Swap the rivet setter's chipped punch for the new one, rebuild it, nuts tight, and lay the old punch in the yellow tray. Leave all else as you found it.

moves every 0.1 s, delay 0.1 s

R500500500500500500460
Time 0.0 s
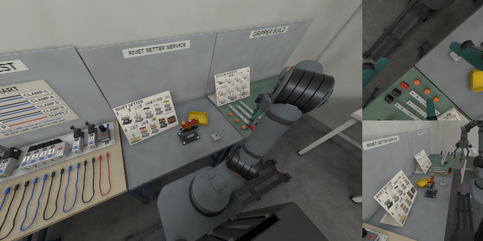C550 R604637353500600499408499461128e569547309

R494499501500506500460
R485499503501514500460
R473498506501524499460
R462497508500534500460
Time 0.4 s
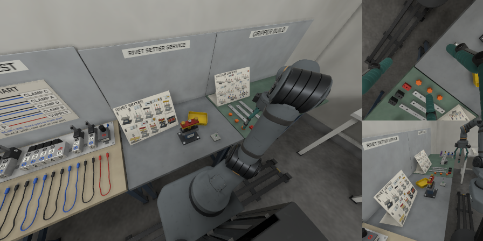C550 R601637354500600500404500470115e567546308

R456496510500540501460
R454497510500542501460
R454497510499543501460
R454496510499543501463
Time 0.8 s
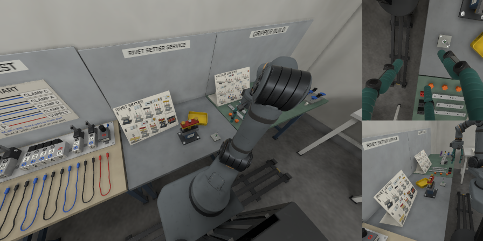C550 R581635358500600500406500535075e555545308

R454497510500543500500
R454498509500543500500
R454499509500543501500
R454499509500543501500
